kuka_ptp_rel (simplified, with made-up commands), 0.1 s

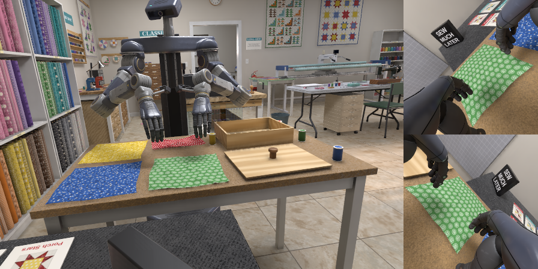R joints 35 52 -69 95 34 -77 28, 555 -107 98, 0 0 -100, 96 27 0, 70, tips 15 4 124, 21 89 125, 4 89 125, -12 89 121, -27 92 108. L joints 27 53 -67 92 29 -79 35, 556 64 99, 0 0 -100, -97 25 0, 70, tips 15 -5 125, 21 -89 126, 4 -89 126, -12 -90 122, -27 -91 108. Torso joints 562. Base. Camera 1487 -72 360, -95 15 -28, 17 98 -5

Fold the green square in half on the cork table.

R: PTP_REL {A1 -1.78, A2 1.84, A3 0.21, A4 -4.00, A5 1.18, A6 2.09, A7 0.04}
R: GRIP(70.4)
L: PTP_REL {A1 -1.18, A2 1.83, A3 0.37, A4 -4.19, A5 1.58, A6 2.26, A7 -1.21}
L: GRIP(69.9)
